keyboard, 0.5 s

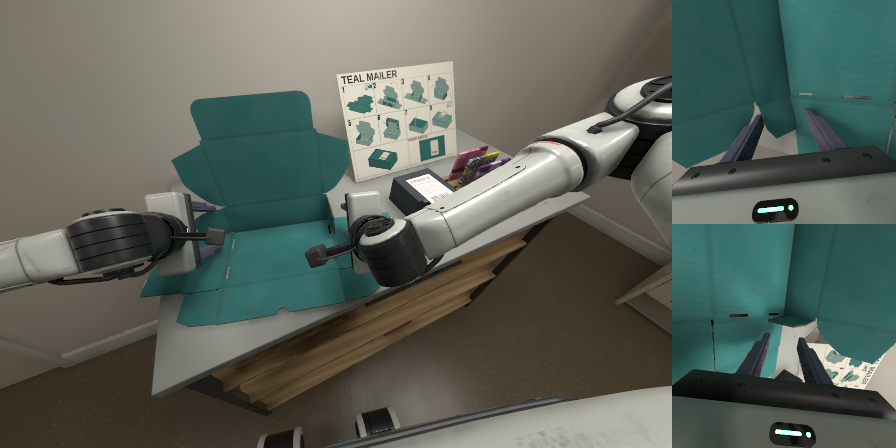R 27 355 359, -14 59 80, -11 -81 58, 51. L -284 373 349, -13 68 72, 13 73 -67, 77. Base. Head -10 46. Camera 420, 0 72 70, 100 0 0

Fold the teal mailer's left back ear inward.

R> a4 z37 L> x2
